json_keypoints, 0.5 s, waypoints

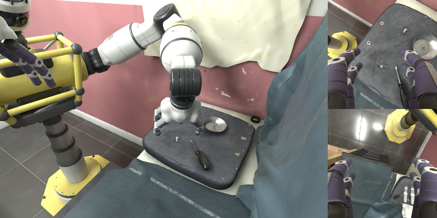R 479 -83 398, 0 0 -100, -58 81 0, 202, tips 29 -117 235, 29 116 235, -29 116 235, -29 -116 235. L 669 421 133, -35 29 -89, 64 76 0, 140, tips 29 76 245, 29 -90 241, -29 -90 241, -29 90 241. Camera 1106 -32 672, -62 53 -58, 65 76 0
{"right": {"points": [478.9, -82.7, 517.7, 543.3, -172.8, 397.6, 414.3, 7.4, 397.7], "thumb": [29.5, -116.6, 234.6], "index": [29.5, 116.4, 234.7], "middle": [-29.5, 116.4, 234.7], "ring": [-29.5, -116.4, 234.7]}, "left": {"points": [710.6, 385.3, 240.3, 720.7, 481.9, 133.6, 617.6, 359.6, 133.1], "thumb": [29.5, 75.6, 245.0], "index": [29.5, -90.0, 241.1], "middle": [-29.5, -90.1, 241.0], "ring": [-29.5, 89.6, 240.9]}}

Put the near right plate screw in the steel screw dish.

{"right": {"points": [478.9, -82.6, 517.7, 543.4, -172.7, 397.7, 414.3, 7.5, 397.8], "index": [29.5, 116.3, 234.7], "middle": [-29.5, 116.3, 234.7], "ring": [-29.5, -116.3, 234.7]}, "left": {"points": [710.5, 385.5, 240.3, 701.7, 459.6, 133.5, 636.4, 382.2, 133.2], "thumb": [29.5, 44.7, 243.7], "index": [29.5, -59.1, 242.7], "middle": [-29.5, -59.2, 242.6], "ring": [-29.5, 58.6, 242.5]}}
